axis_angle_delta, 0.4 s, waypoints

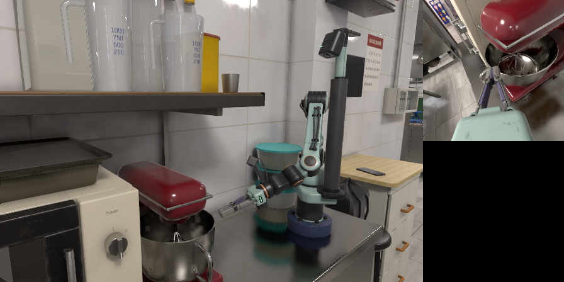R 317 410 236, 86 33 -38, 36 -93 0, 0. Camera 290 1055 526, 9 -98 -17, -100 -10 0

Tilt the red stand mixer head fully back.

position: 3.8 0.0 -3.1; rotation: 0.36 -0.93 -0.09 14.2
